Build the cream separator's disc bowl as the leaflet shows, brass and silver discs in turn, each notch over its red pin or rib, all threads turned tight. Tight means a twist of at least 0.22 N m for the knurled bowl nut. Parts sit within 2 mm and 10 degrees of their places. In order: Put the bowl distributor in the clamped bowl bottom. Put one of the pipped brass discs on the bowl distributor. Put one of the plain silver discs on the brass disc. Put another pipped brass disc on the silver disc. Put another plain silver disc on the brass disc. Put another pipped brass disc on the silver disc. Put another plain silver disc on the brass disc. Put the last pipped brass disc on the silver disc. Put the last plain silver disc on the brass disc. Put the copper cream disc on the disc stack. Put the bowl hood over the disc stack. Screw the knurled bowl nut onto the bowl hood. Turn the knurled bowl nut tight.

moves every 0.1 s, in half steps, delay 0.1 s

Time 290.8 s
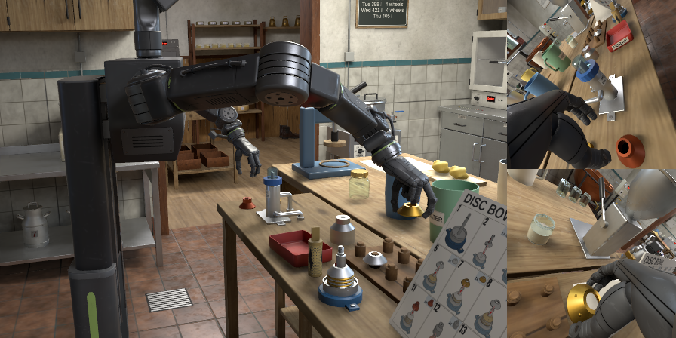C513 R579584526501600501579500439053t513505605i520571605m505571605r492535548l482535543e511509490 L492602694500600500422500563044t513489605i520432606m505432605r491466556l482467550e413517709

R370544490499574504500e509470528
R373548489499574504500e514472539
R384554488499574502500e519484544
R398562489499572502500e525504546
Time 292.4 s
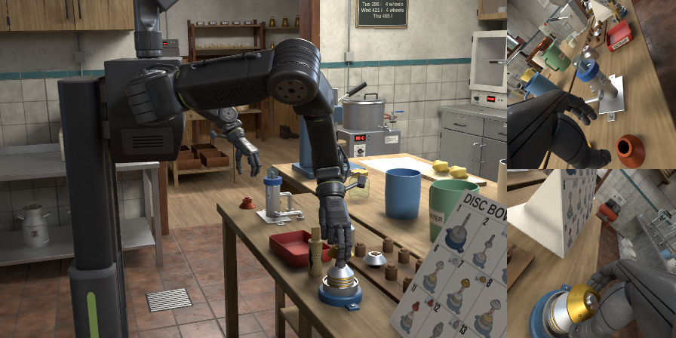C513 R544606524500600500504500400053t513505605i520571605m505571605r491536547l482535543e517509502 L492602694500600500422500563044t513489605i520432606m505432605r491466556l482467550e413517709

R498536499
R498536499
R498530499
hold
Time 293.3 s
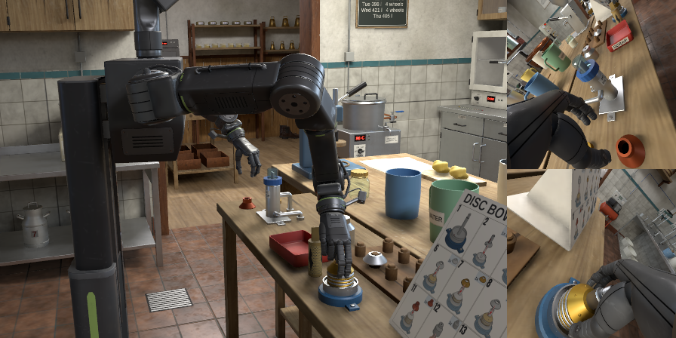C513 R544615524499600500504500400053t513506605i520571605m505571605r491536547l482535543e519516504 L492602694500600500422500563044t513489605i520432606m505432605r491466556l482467550e413517708

R499498497t500502500i500499500m500499500
Rt500499500i500501500m500501500
Rt500499500i500502500m500501500
Rt500498500i500502500m500502500
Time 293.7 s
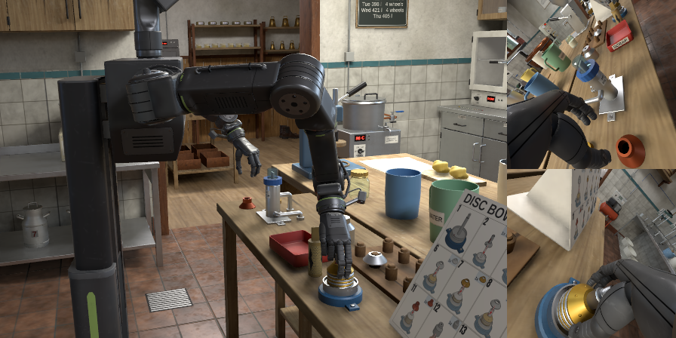C513 R544615524499600500504500400055t513504605i520572605m505572606r491536547l482535543e519516504 L492602694500600500422500563044t513489605i520432606m505432605r491466556l482467550e413517709

Rt500498500i500503500m500503500
Rt500497500i500505500m500506500r500500501l500500501
Rr501497503l501498502
Rr500498505l500499504
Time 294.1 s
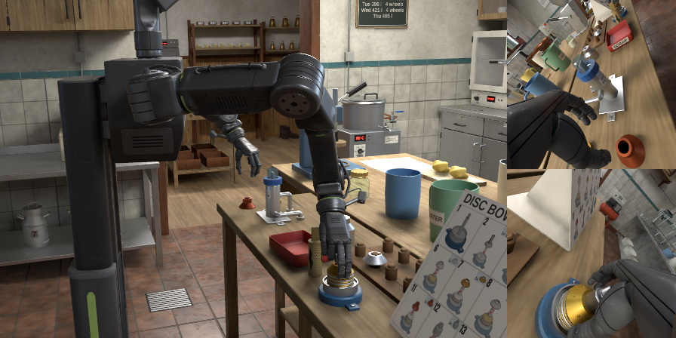C513 R544615524499600500504500400062t513502605i520576606m505576606r491536548l482535543e519516504 L492602694500600500422500563044t513489605i520432606m505432605r491466556l482467550e413517709

Rr500499503l500499503
Rr500500502
Rr500500502l500500501
R498494499l501500501
R498472499l501500501e497480497
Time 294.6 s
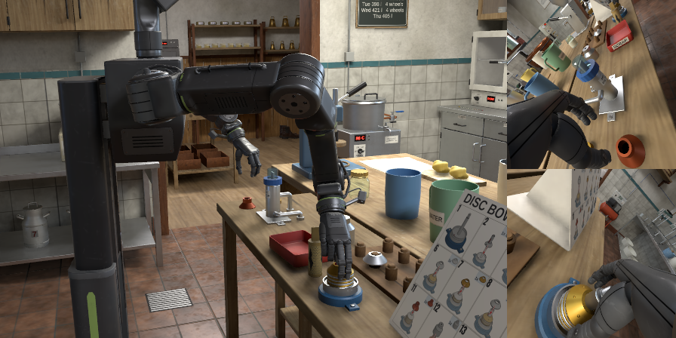C513 R544615524499600500504500400065t513501605i520578606m505578606r492534552l481533547e519516504 L492602694500600500422500563044t513489605i520432606m505432605r491466556l482467550e413517709

R498444499500502500500r500500502l501500501e492456493
R503416503501504498500l500500501e488432498
R510402514501506498500r500500502l500500501e488422511
R529420539500506500500l500500501e500432549
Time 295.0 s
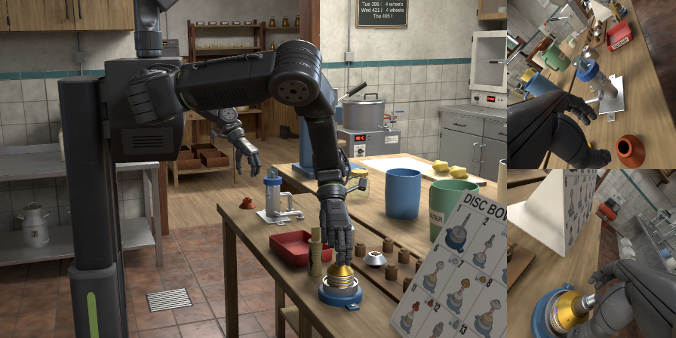C513 R544605524500600500502500400065t513501605i520578606m505578606r492534554l482533548e518510503 L492602694500600500422500563044t513489605i520432606m505432605r491466556l482467550e413517709

R550454565500506500500l500500501e516468579
R565494583500506500500e527510596
R569524589l500500501
R566546586502504501500
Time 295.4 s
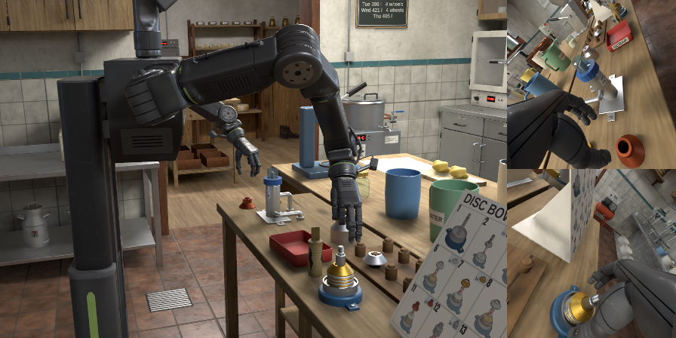C513 R553598535500600499499499400065t513501605i520578606m505578606r492534555l482533549e519502513 L492602695500600500422500563044t513489605i520432606m505432605r491466556l482467550e414517709

R563560582502504501500
R560566579501506498500
R557568576501506498500e504596607 Le504502501
R548564565e493590595
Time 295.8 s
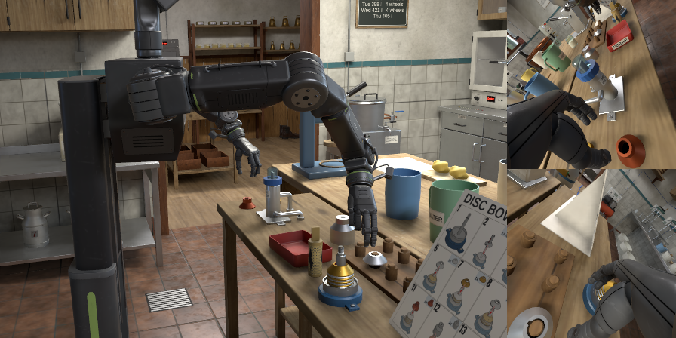C513 R564607549499600499495499400065t513501605i520578606m505578606r492534555l482533550e523515529 L492602694500600500422500563044t513489605i520432606m505432605r491466556l482467550e413517709

R536556550e488578580
R520538528501502496500e491556552
hold
hold
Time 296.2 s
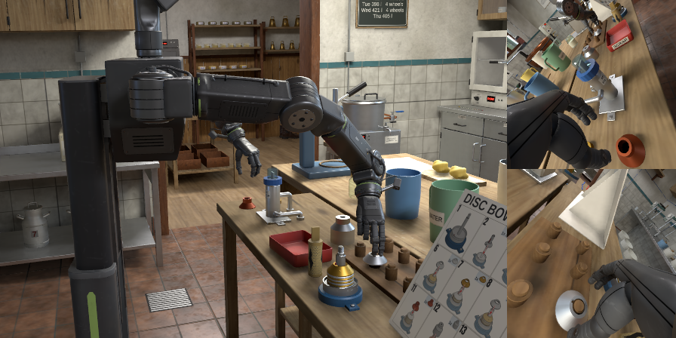C513 R570616557499600500493500400065t513501605i520578606m505578606r492534555l482533550e522529543 L492602695500600500422500563044t513489605i520432606m505432605r491466556l482467550e413517708

R499502497
hold
hold
R497514497
R497528497
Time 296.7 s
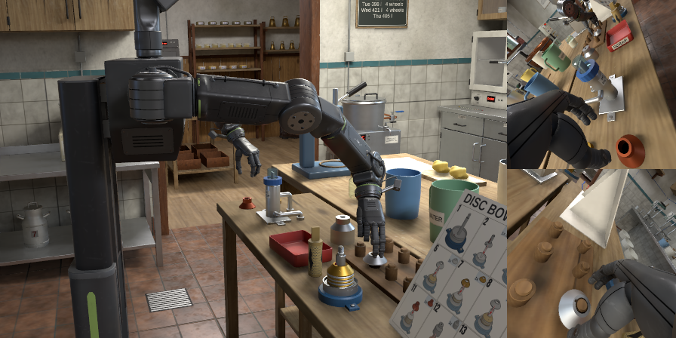C513 R570617557500600500493500400065t513501605i520578606m505578606r492534555l482533550e522530544 L492602694500600500422500563044t513489605i520432606m505432605r491466556l482467550e413517708

R497538495
R499536496
R497526497
hold
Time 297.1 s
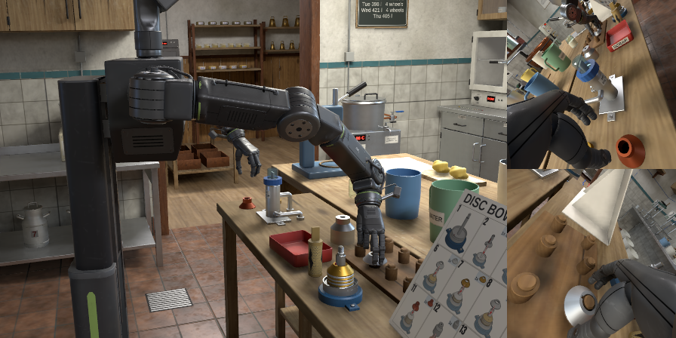C513 R570622557500600500493500400065t513501605i520578606m505578606r492534555l482533550e521535545 L492602694500600500422500563044t513489605i520432606m505432605r491466556l482467550e413517708

hold
hold
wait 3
R499500497
hold
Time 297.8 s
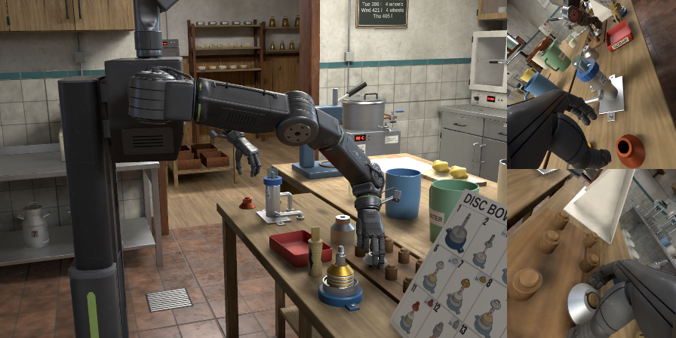C513 R570624557500600500493500400065t513501605i520578606m505578606r492534555l482533550e521536546 L492602694500600500422500563044t513489605i520432606m505432605r491466556l482467550e413517708

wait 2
Rt500504500i500496500m500496500
hold
R497498497i500496500m500496500
Rt500499500i500501500m500500499
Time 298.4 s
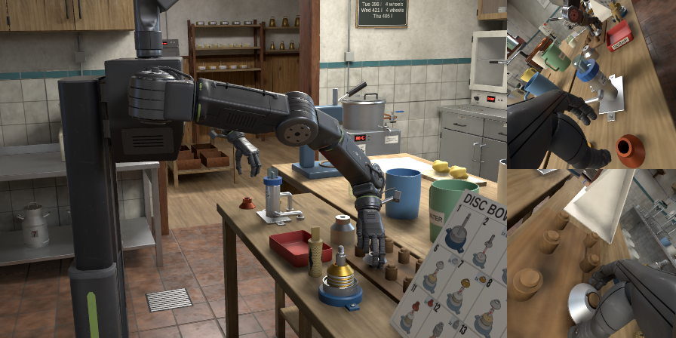C513 R570624557500600500493500400060t513503605i520575605m505576606r492534555l482533550e521537546 L492602694500600500422500563044t513489605i520432606m505432605r491466556l482467550e413517708

Rt500505500i500498500m500497499r500500499l501500499
Rt500501500m500498500r500500501l501500500
Ri500499500m500499500r500501500
Rt500505500i500497500m500497500r500500499l500500499
Rt500509500i500496500m500496500r500500497l500500498
Rt500508500
